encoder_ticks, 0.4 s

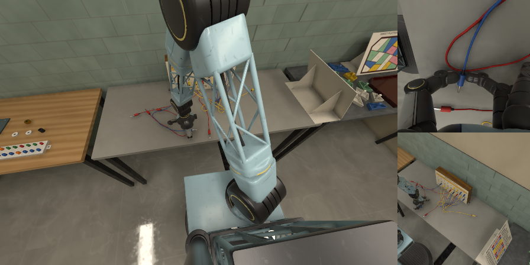R joints -32 30 -7 131 -5 18 26, 513 187 3, 7 -7 -100, 99 8 6, 9, tips 0 -20 157, 30 123 158, 0 12 159, -30 120 161. Torso joints 494. Base. Camera 8 194 781, 52 -8 -85, -14 -99 0
1689,2386,1967,3534,1989,2255,2340,9,0,-20,157,30,123,158,0,12,159,-30,120,161,494,0,0,2048

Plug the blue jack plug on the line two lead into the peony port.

1686,2368,1965,3534,1988,2270,2341,0,0,-7,150,30,109,169,0,-6,149,-30,109,169,495,0,0,2048
